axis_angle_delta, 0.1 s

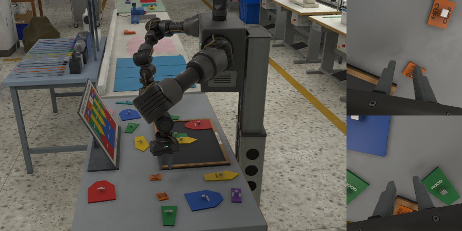R 400 -285 73, -1 0 -100, -70 -72 1, 31. L 284 330 73, 0 0 -100, 93 38 0, 31. Base. Camera 190 1720 955, 4 -91 -42, -100 -3 -2

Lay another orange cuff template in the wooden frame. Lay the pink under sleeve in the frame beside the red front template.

right position: 6.5 -1.5 0.0; rotation: 0.00 0.00 1.00 13.0
left position: 0.3 3.8 0.0; rotation: 0.77 -0.54 -0.32 0.2
base: 0.0 0.0 0.0
